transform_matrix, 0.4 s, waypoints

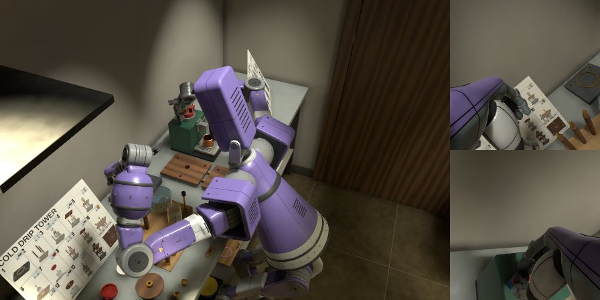R 566 -397 215, 0 -1 -100, 72 -69 0, 22, tips 15 28 124, 24 66 125, 6 66 125, -10 41 58. L 418 251 384, 0 0 -100, -99 15 0, 43, tips 15 -18 124, 24 -75 126, 6 -76 125, -10 -40 66. Base. Camera -247 980 1313, 30 -71 -64, -92 -39 1
right matrix: 0.690 0.724 -0.003 0.566 0.723 -0.690 -0.005 -0.397 -0.006 0.001 -1.000 0.215; gripper: 0.022; thumb: 0.015 0.028 0.124; index: 0.024 0.066 0.125; middle: 0.006 0.066 0.125; ring: -0.010 0.041 0.058
left matrix: -0.149 -0.989 0.004 0.418 -0.989 0.149 -0.004 0.251 0.003 -0.004 -1.000 0.384; gripper: 0.043; thumb: 0.015 -0.018 0.124; index: 0.024 -0.075 0.126; middle: 0.006 -0.076 0.125; ring: -0.010 -0.040 0.066
base: 0.000 0.000 0.000

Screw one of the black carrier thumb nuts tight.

right matrix: -0.071 0.997 -0.005 0.566 0.997 0.071 -0.001 -0.397 -0.001 -0.005 -1.000 0.215; gripper: 0.021; thumb: 0.015 0.028 0.123; middle: 0.006 0.065 0.125; ring: -0.010 0.040 0.060
left matrix: -0.149 -0.989 0.003 0.418 -0.989 0.149 -0.003 0.250 0.002 -0.004 -1.000 0.384; gripper: 0.042; thumb: 0.015 -0.019 0.124
